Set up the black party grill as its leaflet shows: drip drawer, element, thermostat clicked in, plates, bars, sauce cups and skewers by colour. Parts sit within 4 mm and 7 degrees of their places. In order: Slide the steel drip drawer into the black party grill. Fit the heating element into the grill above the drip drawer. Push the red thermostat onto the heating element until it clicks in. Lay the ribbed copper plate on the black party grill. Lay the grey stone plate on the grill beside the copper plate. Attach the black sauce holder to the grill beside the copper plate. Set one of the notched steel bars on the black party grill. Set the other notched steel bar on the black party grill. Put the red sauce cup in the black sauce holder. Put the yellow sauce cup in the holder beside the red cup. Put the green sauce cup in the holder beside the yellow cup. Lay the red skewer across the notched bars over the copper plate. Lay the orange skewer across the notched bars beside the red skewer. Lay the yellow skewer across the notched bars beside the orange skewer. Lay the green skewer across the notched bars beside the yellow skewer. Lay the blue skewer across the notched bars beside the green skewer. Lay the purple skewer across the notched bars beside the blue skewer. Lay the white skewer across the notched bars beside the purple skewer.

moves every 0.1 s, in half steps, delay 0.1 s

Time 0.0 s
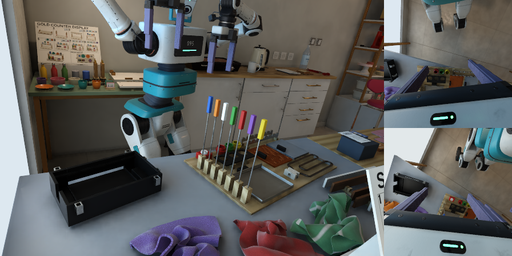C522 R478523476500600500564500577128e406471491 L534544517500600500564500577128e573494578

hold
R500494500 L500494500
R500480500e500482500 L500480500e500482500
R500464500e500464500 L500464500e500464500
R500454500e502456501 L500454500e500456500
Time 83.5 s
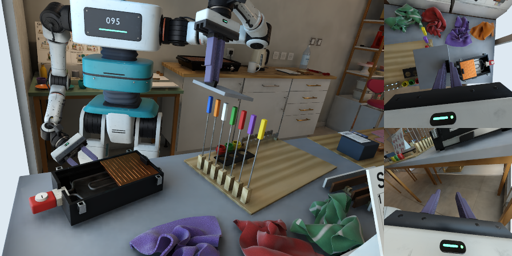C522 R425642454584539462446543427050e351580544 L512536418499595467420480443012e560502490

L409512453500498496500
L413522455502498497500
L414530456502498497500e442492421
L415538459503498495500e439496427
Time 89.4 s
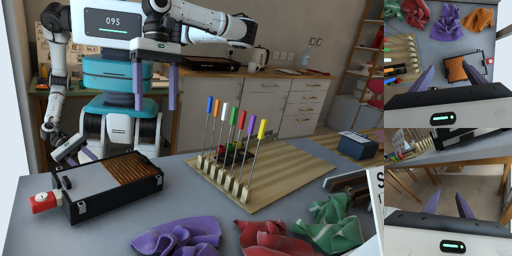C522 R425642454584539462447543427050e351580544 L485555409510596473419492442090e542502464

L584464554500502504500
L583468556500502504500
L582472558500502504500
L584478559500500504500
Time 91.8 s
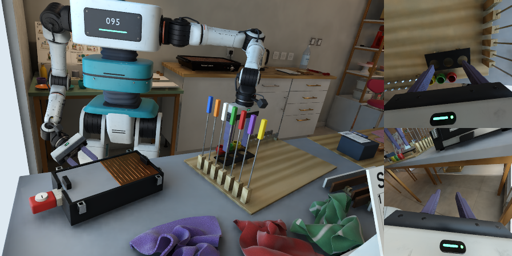C522 R425642454584539462446543427050e351580544 L552604460500600501421501439090e566510529

hold
L501514498
L501528498498500499500
L501534498
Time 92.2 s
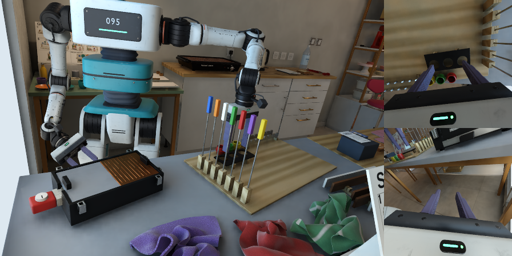C522 R425642454584539462447543427050e351580544 L553606460500600500421500439090e566510528

L500532500
L500528500
L500524500
L500514500
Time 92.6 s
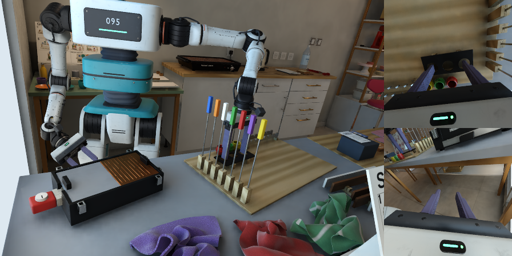C522 R425642454584539462446543427050e351580544 L553613460501600500420500439090e566511525

hold
hold
L500498500500498500460
L500500500500498500460
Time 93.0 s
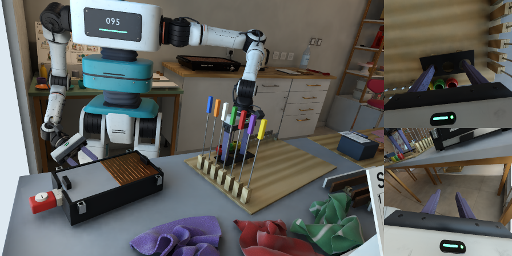C522 R425642454584539462447543427050e351580544 L553614460501600500421500439090e566511525

L500500500500500500460
L500500500500500500460
L500500500500500500460
L500500500500500500490
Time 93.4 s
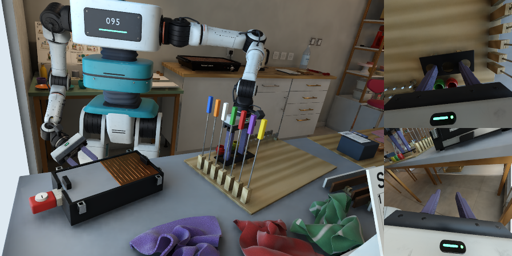C522 R425642454584539462447543427050e351580544 L553614460501600500421500439066e566511525

L500500500500500500490
L500500500500500500490
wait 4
L500478500
L500452500499502502500
L500428500496508502500
L502412501494514503500e496496551
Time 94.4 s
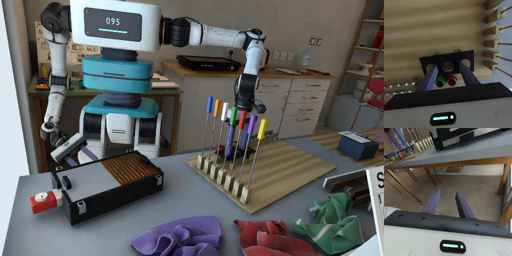C522 R425642454584539462447543427050e351580544 L553604460500600498419499441066e565510530

L502402501491520507500e491502550
L499398497490524508500e491504543
L496396495490524506500e492504533
L491398492488526505500e495506525
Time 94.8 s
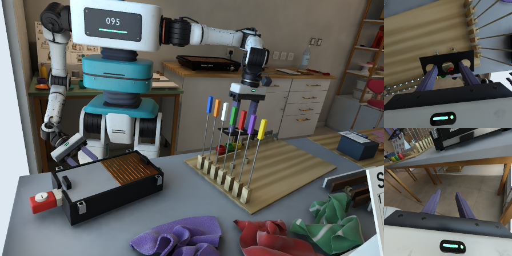C522 R425642454584539462447543427050e351580544 L553581459494599491411491456066e563510540

L484400488488528505500e498506511
L479400485486530504500e501504498
L468404479486532504500e505502484
L456410472485532502500e507502472
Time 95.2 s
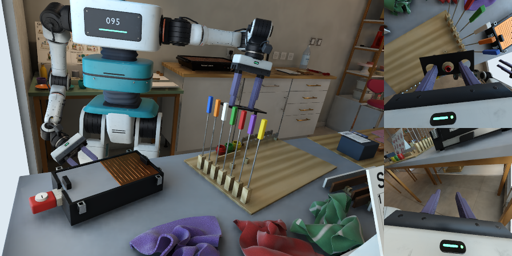C522 R425642454584539462447543427050e351580544 L547559456489598482403485479066e563511541

L444420465486532501500
L434432459487530499500
L424450452488530497500
L417464448489530496500
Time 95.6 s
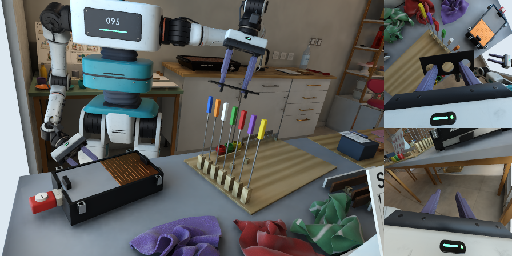C522 R425642454584539462446543427050e351580544 L533544447485596475401485504066e566510529

L413480446491528495500
L410494447492528493500
L413512451496528491500
L415526455499528490500
